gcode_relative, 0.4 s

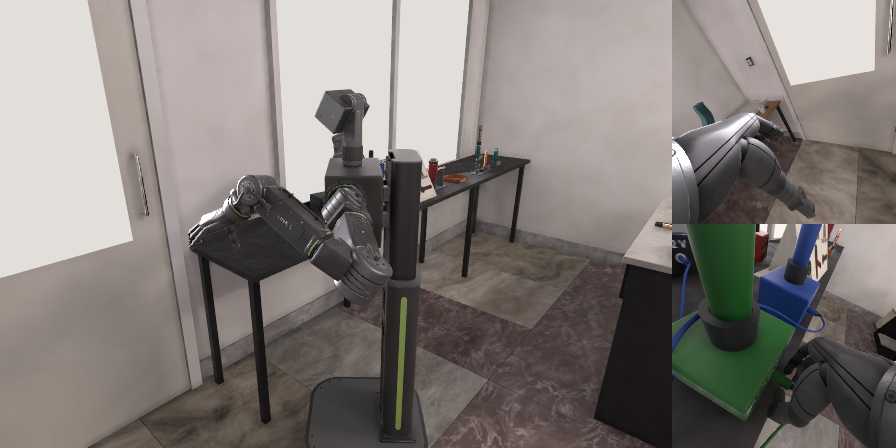R -31 -702 33, 38 -9 -92, -61 -77 -18, 12, tips 14 22 90, 14 57 92, 6 37 62, -8 33 56, -18 33 50. L 379 349 351, 17 -30 -94, -98 -12 -14, 81, tips 13 10 103, 18 -89 104, 3 -90 105, -11 -90 102, -24 -88 86. Base. Camera 42 1290 743, 4 -94 -34, -100 -4 -1

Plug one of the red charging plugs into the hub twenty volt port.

T1 G91 G1 X-0.8 Y6.5 Z25.7 A0.7 B0.3 C-1.0 S13.0
